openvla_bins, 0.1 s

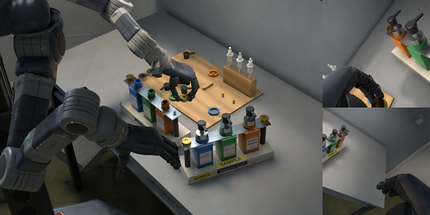R -33 126 1084, 7 77 63, 92 -29 26, 96, tips 15 -12 123, 21 106 124, 4 106 125, -13 107 122, -28 104 102. L 73 -34 1605, 7 77 63, -99 15 -7, 20, tips 16 -29 124, 24 -63 125, 6 -63 125, -10 -42 56, -22 -42 51. Base. Camera 1160, -7 -77 -63

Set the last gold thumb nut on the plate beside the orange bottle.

128 128 128 128 128 128 255 128 128 128 128 128 128 128 128 128 128 128 128 128 128 128 121 131 122 126 110 113 12 128 128 128 128 128 128 128 128 128 128 128 128 128 128 128 128 128 128
